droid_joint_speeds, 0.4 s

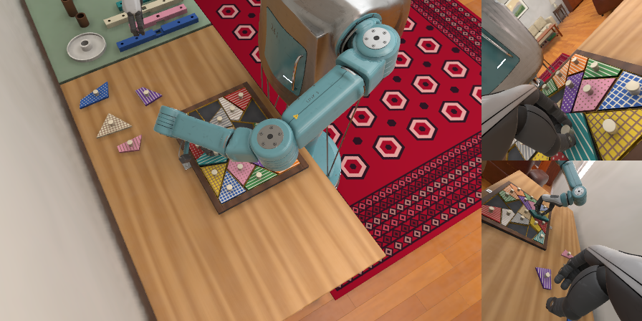R joints 66 78 -55 105 110 -67 -44, 448 -339 182, 0 0 -100, 42 91 0, 25, tips 15 27 124, 21 67 125, 4 66 125. L joints 82 16 -94 73 108 -100 -126, 419 101 42, 0 0 -100, 100 -6 0, 8, tips 15 -32 124, 21 -56 126, 4 -53 125. Torso joints 287. Base. Camera 614 622 986, -22 -42 -88, -87 49 -1

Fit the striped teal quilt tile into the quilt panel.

[0.00, 0.00, 0.00, 0.00, 0.00, 0.00, 0.00, 0.74, 0.000, 0.000, 0.000, 0.000, 0.000, 0.000, 0.000, 0.000, 0.000, -0.05, -0.01, -0.01, -0.03, -0.04, 0.03, -0.03, 1.00, 0.000, 0.000, 0.000, 0.000, 0.000, 0.000, 0.000, 0.000, 0.000, 0.000, 0.000, 0.000, 0.000]
